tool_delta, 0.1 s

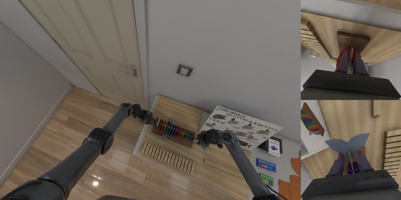R 361 918 70, 0 100 0, -36 0 -93, 44. L 28 929 200, 59 77 -25, 38 1 93, 22. Base. Camera 1041, 0 92 39, 100 0 0

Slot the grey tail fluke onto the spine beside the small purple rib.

R500500500500500500500 L500500499500500500500 B500500500
